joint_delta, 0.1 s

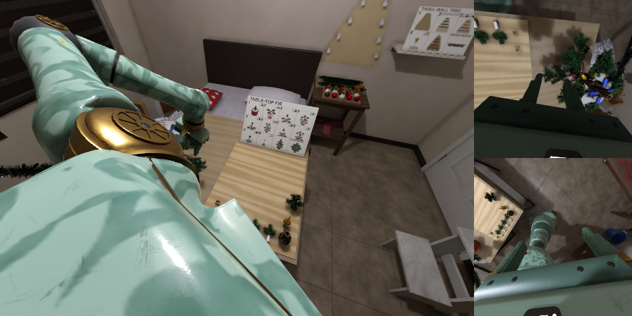R joints 126 54 -94 116 -106 128 -161, 337 -235 650, 0 0 -100, 0 -100 0, 110. L joints 48 108 -82 121 98 -81 -111, 172 550 345, -19 19 -96, -41 88 25, 42. Torso joints 563. Base. Head 56 49. Camera 60 65 819, 37 55 -75, 83 -56 0

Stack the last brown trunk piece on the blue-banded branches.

L482425524543480469575500
